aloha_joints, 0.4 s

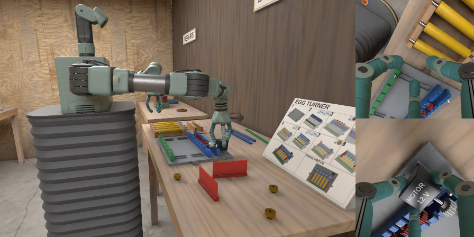R joints 86 15 -97 69 -125 99 11, 598 -91 60, 4 -5 -100, -97 -23 -3, 40, tips 0 -21 147, 29 16 150, -25 14 146. L joints 76 67 -66 135 -131 128 84, 340 301 163, 0 0 -100, 47 88 0, 39, tips 0 27 146, 24 -14 147, -24 -14 146. Torso joints 410. Base. Camera 171 -1009 387, 22 95 -21, 97 -23 -2
[1.328, 1.162, -1.144, 2.360, -2.287, 2.230, 1.469, 0.27, 0.000, 0.027, 0.146, 0.024, -0.014, 0.147, -0.024, -0.014, 0.146, 1.498, 0.267, -1.685, 1.204, -2.185, 1.726, 0.189, 0.28, 0.000, -0.021, 0.147, 0.029, 0.016, 0.150, -0.025, 0.014, 0.146, 0.410, 0.000, 0.000, 0.000]

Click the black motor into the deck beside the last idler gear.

[1.328, 1.163, -1.144, 2.361, -2.287, 2.230, 1.469, 0.27, 0.000, 0.027, 0.146, 0.024, -0.013, 0.147, -0.024, -0.014, 0.146, 1.501, 0.225, -1.691, 1.136, -2.194, 1.773, 0.294, 0.18, 0.000, -0.022, 0.147, 0.015, 0.013, 0.147, -0.025, 0.014, 0.147, 0.410, 0.000, 0.000, 0.000]
